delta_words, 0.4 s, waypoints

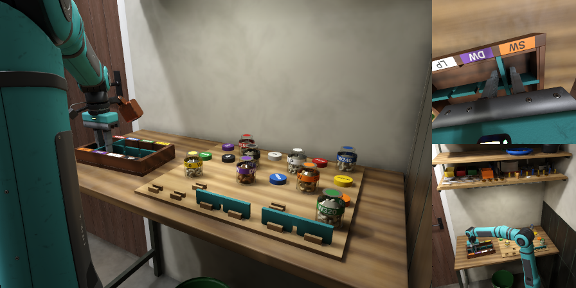R -371 292 861, 0 100 0, -89 0 45, 26. Camera 331, -1 31 95, 100 2 0

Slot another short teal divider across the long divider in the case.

R right 11 up 62 near 10 ccw 2
